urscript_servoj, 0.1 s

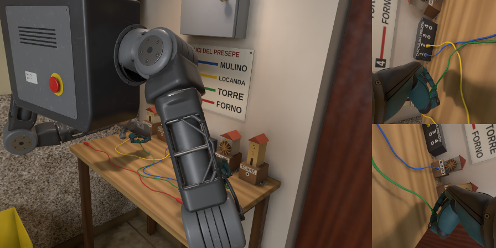R joints -22 35 -27 131 -26 -73 20, 362 -269 812, 14 -54 -83, 97 25 -1, 2, tips 18 34 106, 19 57 108, 7 45 62, -10 43 56. L joints -14 17 -18 121 -15 -61 -17, 448 228 812, 29 52 -81, -84 55 5, 2, tips 18 -35 106, 19 -58 108, 7 -45 62, -10 -43 55. Torso joints 381. Base. Camera -394 -597 1308, 79 53 -32, 57 -82 6
servoj([-0.3808, 0.6188, -0.4626, 2.2789, -0.4502, -1.2679, 0.3530]) # right
rq_move(249) # right
set_thumb([0.018, 0.034, 0.106]) # right
set_index([0.019, 0.057, 0.108]) # right
set_middle([0.007, 0.045, 0.062]) # right
set_ring([-0.010, 0.043, 0.056]) # right
servoj([-0.2509, 0.3042, -0.3212, 2.1083, -0.2542, -1.0588, -0.2999]) # left
rq_move(250) # left
set_thumb([0.018, -0.035, 0.106]) # left
set_index([0.019, -0.058, 0.108]) # left
set_middle([0.007, -0.045, 0.062]) # left
set_ring([-0.010, -0.043, 0.055]) # left
set_torso([0.381])
set_base([0.000, 0.000, 0.0000])

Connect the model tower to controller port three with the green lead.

servoj([-0.3088, 0.7212, -0.4421, 2.2535, -0.2573, -1.1249, 0.2378]) # right
rq_move(255) # right
set_thumb([0.019, 0.045, 0.100]) # right
set_index([0.021, 0.046, 0.101]) # right
servoj([-0.1059, 0.3089, -0.4342, 2.0382, -0.1264, -1.0771, -0.4297]) # left
rq_move(255) # left
set_thumb([0.019, -0.048, 0.099]) # left
set_index([0.021, -0.045, 0.100]) # left
set_ring([-0.010, -0.042, 0.056]) # left
set_base([0.000, 0.000, -0.0001])
